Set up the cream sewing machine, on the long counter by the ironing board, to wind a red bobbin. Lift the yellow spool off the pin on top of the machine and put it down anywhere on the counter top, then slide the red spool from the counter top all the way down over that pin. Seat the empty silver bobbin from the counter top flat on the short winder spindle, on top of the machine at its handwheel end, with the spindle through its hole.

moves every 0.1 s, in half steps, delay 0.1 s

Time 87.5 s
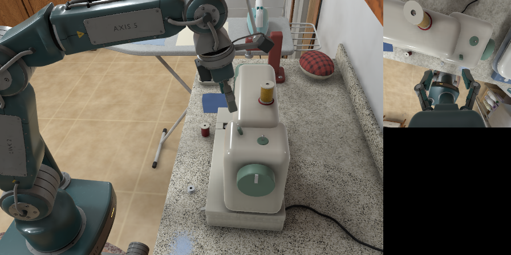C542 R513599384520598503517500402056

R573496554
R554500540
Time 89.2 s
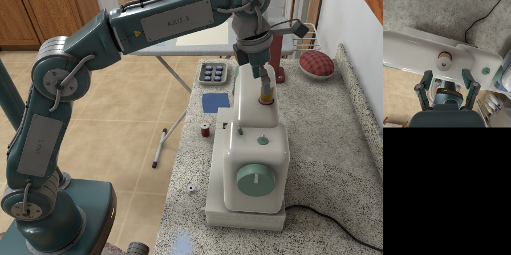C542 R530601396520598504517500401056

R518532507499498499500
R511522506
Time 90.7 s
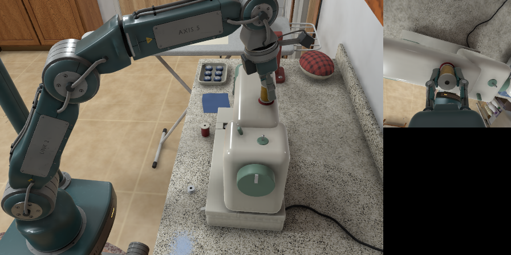C542 R534607398521598503518500402027

R499438499
R499446499
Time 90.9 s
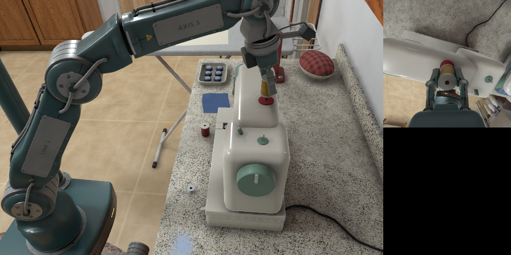C542 R534602398521598503518500402027

R497462497
R497480497
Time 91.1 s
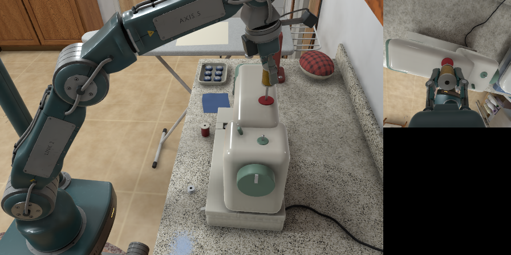C542 R534596398521598503518500402027

hold
hold
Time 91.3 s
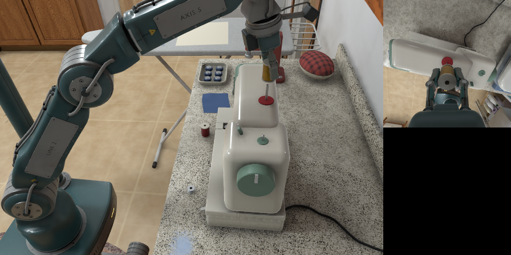C542 R534593398521598503518500402027

hold
hold
R479496507
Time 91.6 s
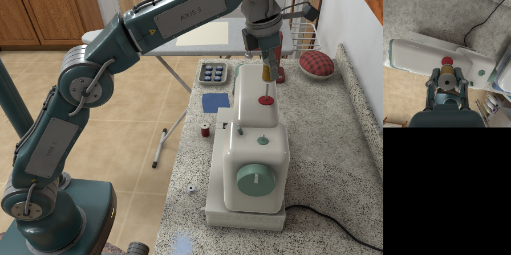C542 R534594398521598503518500402027

R456496518500502500500
R431496530500506500500
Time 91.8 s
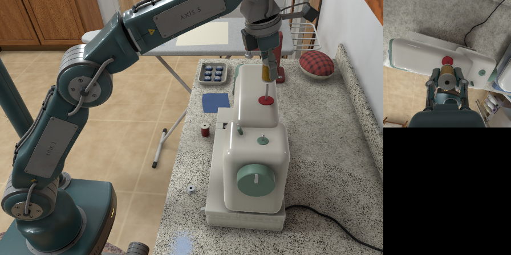C542 R534594398521598503518500402027

R414502538500508500500
R405510541500508500500
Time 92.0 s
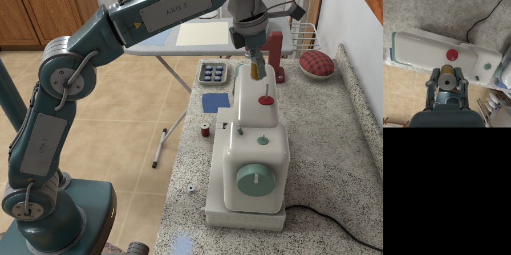C542 R526594402521598503516500401027

R407522542501508501500
R414540541501508501500
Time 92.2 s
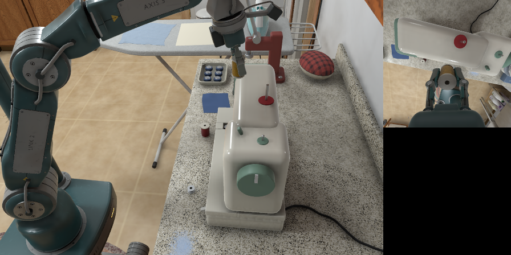C542 R516595407521598502513499401027

R424556540500506500500
R438570534500506500500
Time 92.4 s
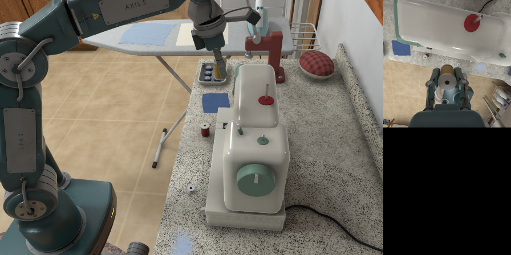C542 R506600412521598502510500400027

R449582528501506501500
R463590523501504501500
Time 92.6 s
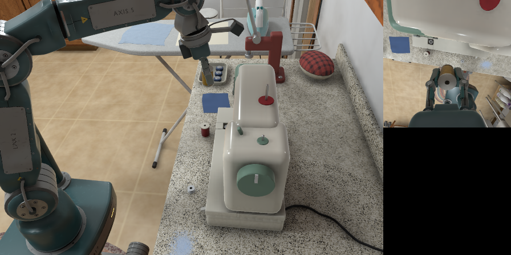C542 R499608416521598501507499400027

R475594520500504500500
R480596517500504500500
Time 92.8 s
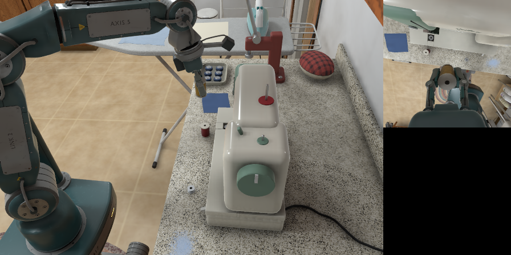C542 R496616418521598501506500400027

R482598516500504500500
R483598514501504499500
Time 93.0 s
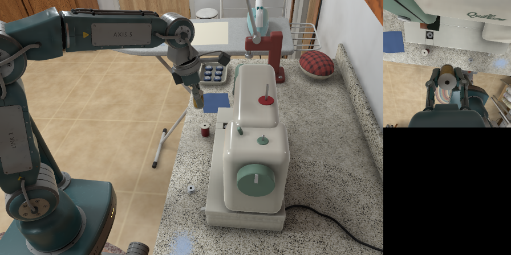C542 R494627420521598500504499400027

R484600513501504499500
R487598510500504500500
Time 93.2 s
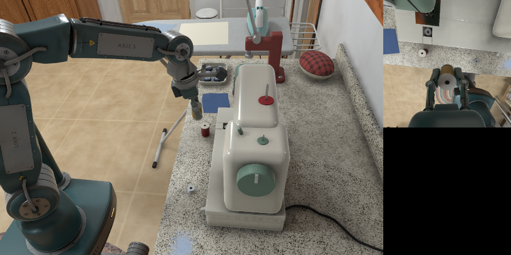C542 R492641423521598500502499400027

R489600508
R490598504
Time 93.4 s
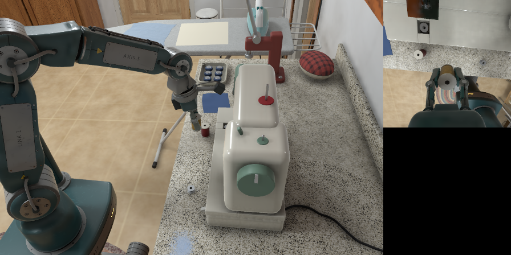C542 R491652424521598500501499400027

R493594501
R497574500
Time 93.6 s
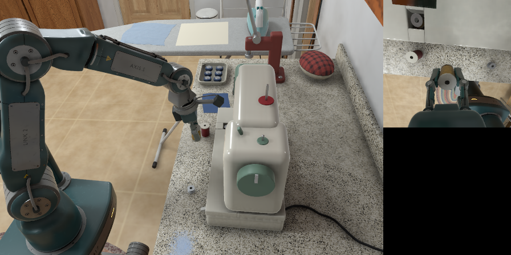C542 R490664425521598499501499400027

R497552497
R497532497
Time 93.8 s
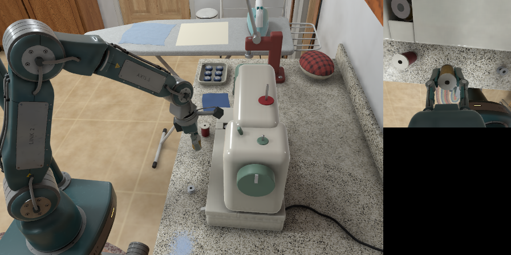C542 R490673425521598499501499400027

R499520499
R499508499
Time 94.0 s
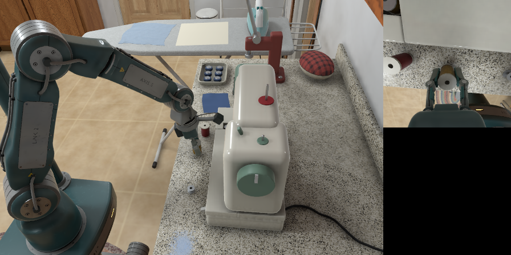C542 R490677425521598500501499400027

hold
hold
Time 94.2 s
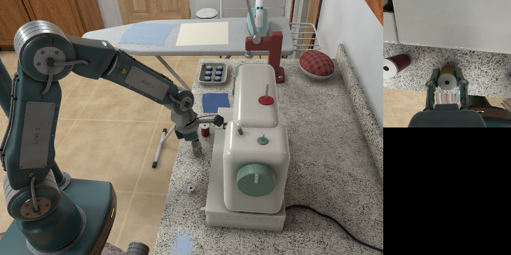C542 R490679425521598500501499400027

R499498499500502500528
hold
hold
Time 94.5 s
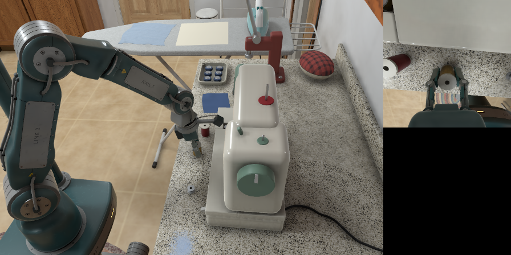C542 R490679425521598499500499400027

hold
hold
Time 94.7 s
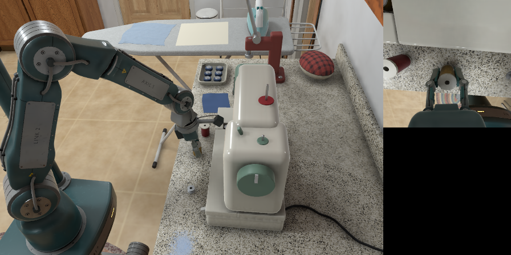C542 R490679425521598499500499400027

hold
hold
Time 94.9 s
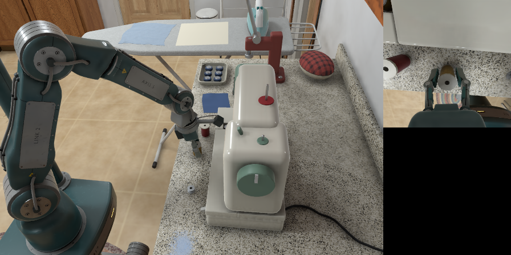C542 R490679425521598499500499400040

hold
R497494500
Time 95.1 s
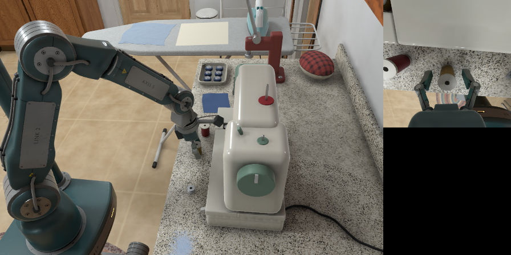C542 R490679425521598499500499400056

R497486500
R499476499
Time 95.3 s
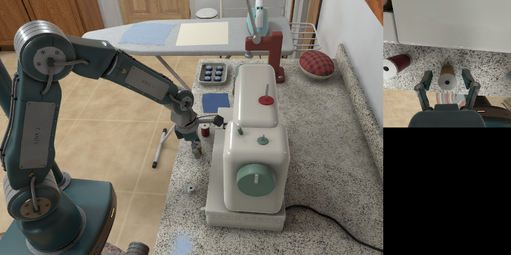C542 R490679425521598499500499400056

R499464499
R499454501
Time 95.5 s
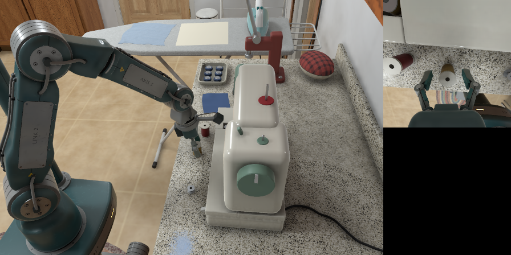C542 R490675425521598499500499400056

R503454528
R510464558
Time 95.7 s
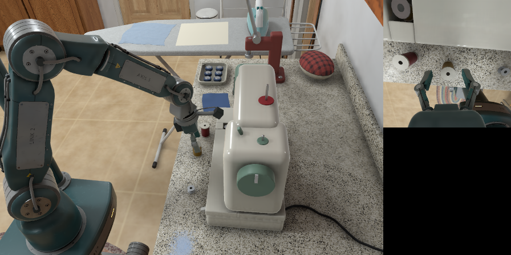C542 R490670426521598499500499400056

R514482576
R515498581
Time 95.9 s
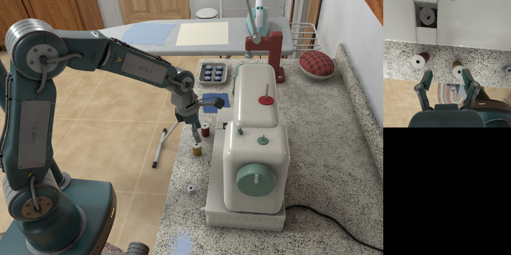C542 R491668432521598499500499400056

R511504565503498500500
R506502542
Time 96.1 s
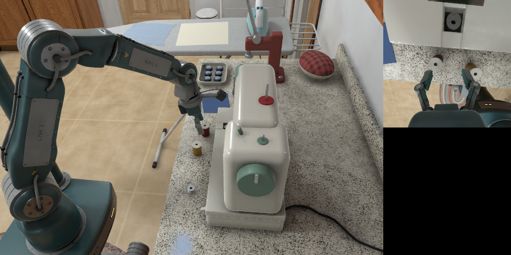C542 R493668443521598499500499400056

R501498518
hold
